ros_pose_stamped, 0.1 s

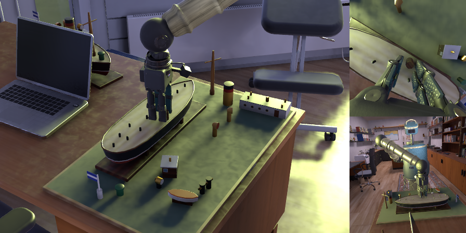R 738 204 859, 0 -1 -100, -52 86 -1, 33. Camera -207 948 1657, 63 -53 -56, -65 -76 -2
pose: {position: {x: 0.7381, y: 0.2041, z: 0.8594}, orientation: {x: -0.269, y: 0.963, z: -0.004, w: 0.001}}
gripper: {position: 0.0328}

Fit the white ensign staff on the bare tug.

pose: {position: {x: 0.7382, y: 0.2039, z: 0.8636}, orientation: {x: -0.269, y: 0.963, z: -0.005, w: 0.002}}
